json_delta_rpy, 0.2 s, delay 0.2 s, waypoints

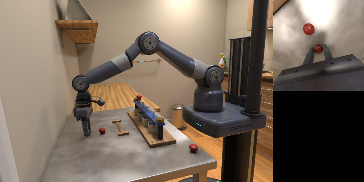R 684 -28 22, 0 0 -100, 21 98 0, 32. Base. Camera 644 725 342, -26 -95 -20, -96 27 -6

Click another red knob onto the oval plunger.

{"arm": {"position": {"x": -0.2, "y": -0.8, "z": 3.3}, "rotation": {"roll": 0.0, "pitch": -0.2, "yaw": -0.5}, "grip": 0.01}, "base": {"forward": -0.1, "left": 0.2, "turn_left": 0.0}}
